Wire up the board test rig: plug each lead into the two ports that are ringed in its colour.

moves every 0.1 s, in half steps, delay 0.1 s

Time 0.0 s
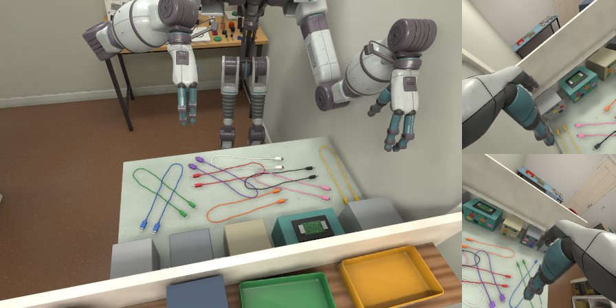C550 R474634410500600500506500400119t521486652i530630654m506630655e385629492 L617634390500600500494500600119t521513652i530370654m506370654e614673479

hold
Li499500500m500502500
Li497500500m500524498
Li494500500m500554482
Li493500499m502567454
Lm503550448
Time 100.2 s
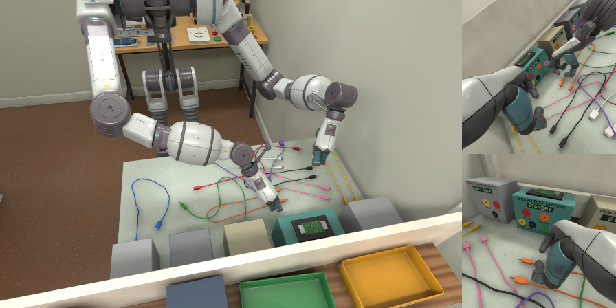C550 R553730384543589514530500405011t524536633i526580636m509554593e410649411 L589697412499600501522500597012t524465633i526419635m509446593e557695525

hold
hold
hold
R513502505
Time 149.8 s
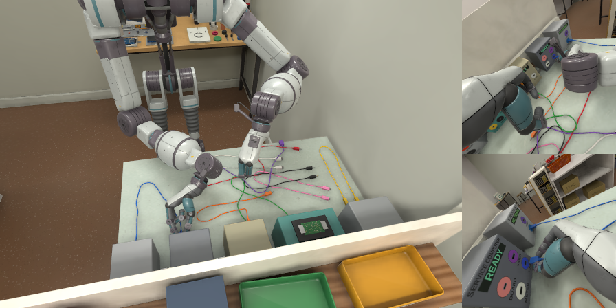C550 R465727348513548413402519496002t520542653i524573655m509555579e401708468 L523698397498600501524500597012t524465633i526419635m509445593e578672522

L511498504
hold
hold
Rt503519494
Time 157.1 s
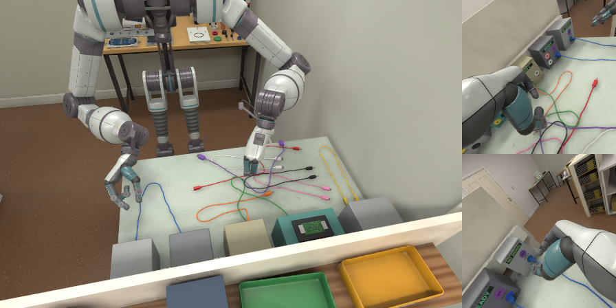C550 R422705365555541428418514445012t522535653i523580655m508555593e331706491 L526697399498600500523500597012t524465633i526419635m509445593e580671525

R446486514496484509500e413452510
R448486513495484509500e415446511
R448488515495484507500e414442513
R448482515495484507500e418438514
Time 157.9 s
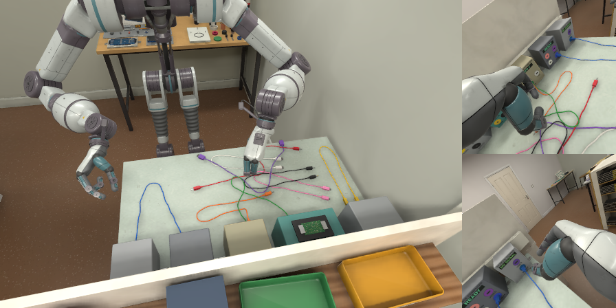C550 R402699371565544437430501428012t522535653i523580655m508555593e298684496 L526697399498600500523501597012t524465633i526419635m509445593e580670525

R488496504
hold
hold
hold
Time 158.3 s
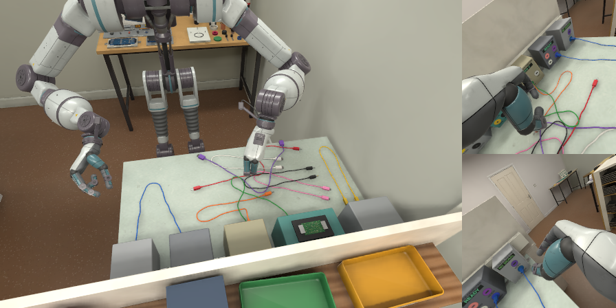C550 R398698372566544439432501427012t522535653i523580655m508555593e293680498 L526697399498600500523500597012t524465633i526419635m509445593e580670525

hold
hold
L503502503503500499500
L508510507505504498500e500502500
L518520515510508495500e501500503
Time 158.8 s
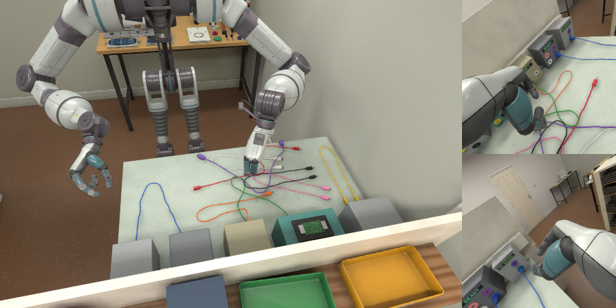C550 R398698372566544439432501427012t522535653i523580655m508555593e293680498 L526698399499600501523499597012t524465633i526419635m509445593e580670525

L527532525515514495500e502498505
L536540535519520494500e505494508
R500500500499500502500 L543548546526524495500e505494510
L548550554529530496500e507494511
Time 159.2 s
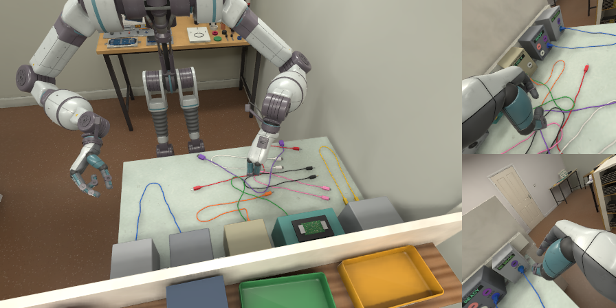C550 R398698372566544439432501427012t522535653i523580655m508555593e293680498 L532704405503599512533488593012t524465633i526419635m509445593e581670526

L552548562530536499500e507490511
L553550569532540501500e508492514
L556540574530544505500e508490514
L556536579530546511500e510490514
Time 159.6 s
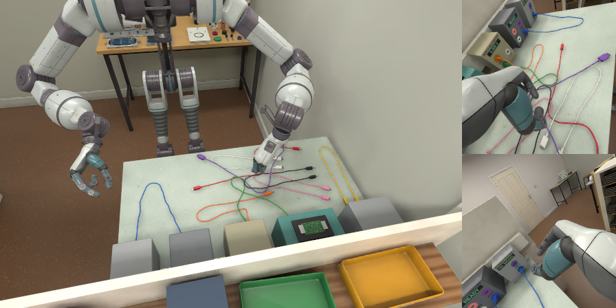C550 R398698372566544439432500427012t522535653i523580655m508555593e293680498 L543714419510595530555470578012t524465633i526419635m509445593e582668529

L556528579527548519500e510488514
L553520575523548524500e508490512
L551512570518546526500e508490512
L546508566515544529500e507490511
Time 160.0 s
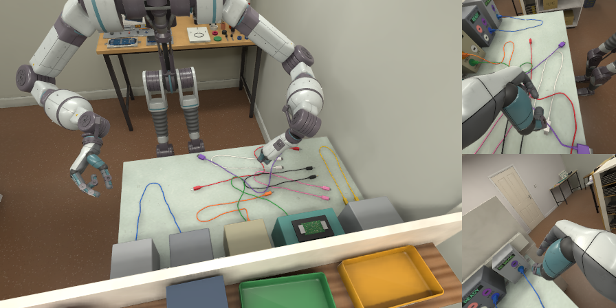C550 R398698372566544439432500427012t522535653i523580655m508555593e293680498 L553719435510590542581468550012t524465633i526419635m509445593e584666532

L541502560512540530500
L538498553508536531500
L532498546504530529500
L529496536501524526500
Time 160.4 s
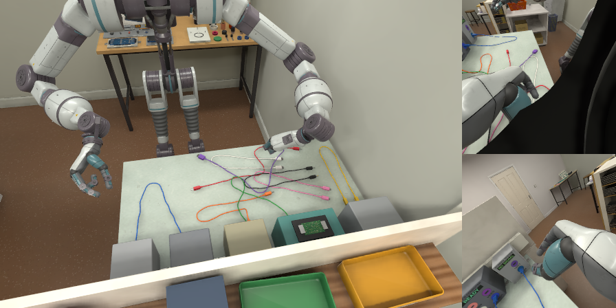C550 R398698372566544439432500427012t522535653i523580655m508555593e293680498 L561720447503589545596485524012t524465633i526419635m509445593e586664535

L523496530500520522500
L516496521500514517500
L508498512500508511500
L505498504500504504500
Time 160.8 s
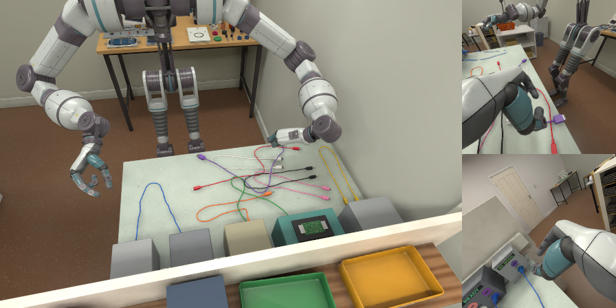C550 R398698372566544439432500427012t522535653i523580655m508555593e293680498 L565719452496589544599499512012t524465633i526419635m509445593e586663537

hold
hold
hold
L505514510t500503500i500497500e511482506
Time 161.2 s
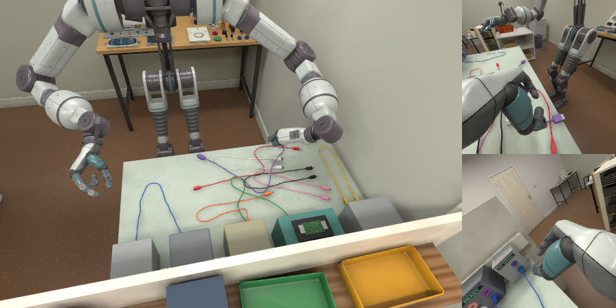C550 R398698372566544439432500427012t522535653i523580655m508555593e293680498 L565719453495589545599500511012t524465633i526419635m509445593e586663536

L512528519e519470511
L520538527e515474516
L520538527e506490517
L519534524
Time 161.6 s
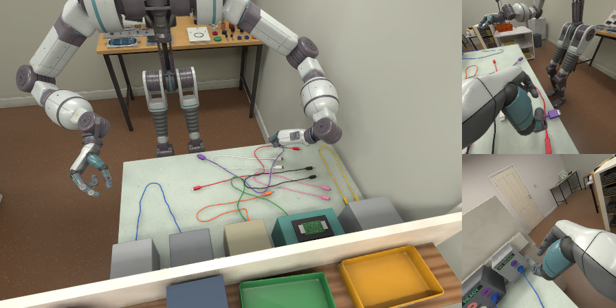C550 R398698372566544439432500427012t522535653i523580655m508555593e293680498 L568725456496589545599500510016t524468633i526416635m509445593e589659538

L514528520
L508516512
L505506504500500500500
L500502500
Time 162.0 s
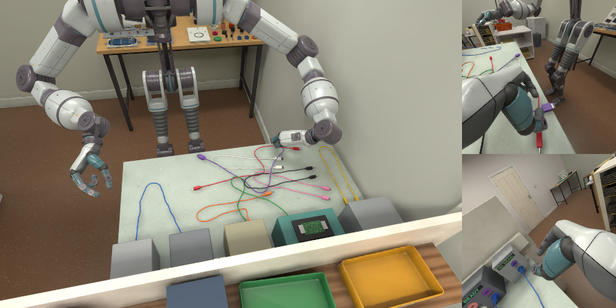C550 R398698372566544439432500427012t522535653i523580655m508555593e293680498 L570729460495589545599500511017t524468633i526416635m509445593e589659541

hold
hold
hold
L500494500
L500490500
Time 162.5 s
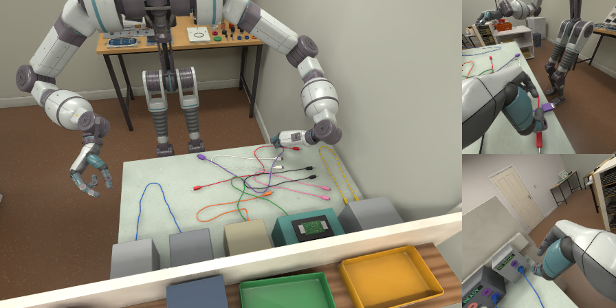C550 R398698372566544439432500427012t522535653i523580655m508555593e293680498 L570730460495589545599500511017t524468633i526416635m509445593e589659541

L500490500
L500496500
hold
hold
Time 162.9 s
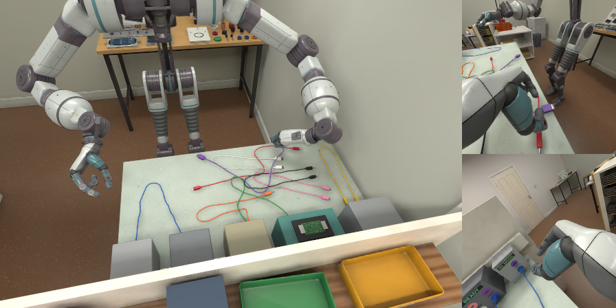C550 R398698372566544439432500427012t522535653i523580655m508555593e293680498 L570728460495589545599500511017t524468633i526416635m509445593e589658541

hold
L499500497e492514499
Le480534501
L498504499e471548502
L501504503e471546504
